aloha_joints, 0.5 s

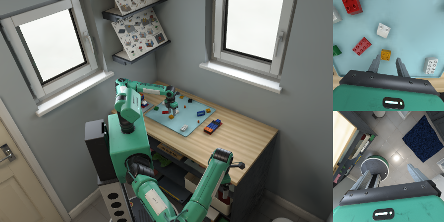R joints 133 71 -115 120 -70 97 -133, 446 -365 272, 0 0 -100, 0 -100 0, 110. L joints 111 98 -120 120 83 -84 51, 385 520 57, 0 0 -100, 46 -89 0, 46. Torso joints 612. Base. Camera 123 -1094 1374, 11 78 -62, 98 -20 -8
[1.937, 1.707, -2.092, 2.098, 1.450, -1.460, 0.890, 0.41, 2.322, 1.242, -2.003, 2.098, -1.229, 1.701, -2.314, 1.00, 0.612, 0.000, 0.000, 0.000]

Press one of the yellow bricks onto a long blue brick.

[1.975, 1.737, -2.119, 2.098, 1.441, -1.482, 0.858, 0.41, 2.321, 1.242, -2.003, 2.098, -1.230, 1.701, -2.314, 1.00, 0.612, 0.000, 0.000, 0.000]
